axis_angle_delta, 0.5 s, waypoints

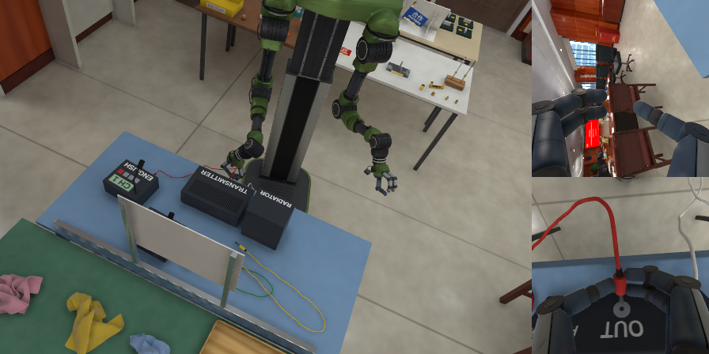R 430 -274 30, 17 -5 -98, 23 97 0, 9, tips 0 -14 128, 12 13 130, -12 12 130. L 530 432 287, 88 41 -26, -24 -11 -97, 32, tips 0 25 130, 12 -24 131, -12 -24 130. Base. Camera 1655 -169 1631, -62 3 -78, -15 98 16

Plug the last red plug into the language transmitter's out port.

right position: 2.4 -0.8 0.0; rotation: 0.08 -0.56 0.83 0.6; gripper: 0.0; thumb: 0.0 0.8 -0.4; index: 0.0 -0.8 -0.4; middle: 0.0 -0.9 -0.4
left position: -0.1 -0.1 0.1; rotation: 0.61 0.76 -0.20 0.5; thumb: 0.0 0.0 0.0; index: 0.0 0.0 0.0; middle: 0.0 0.0 0.0
base: 0.0 0.0 0.0
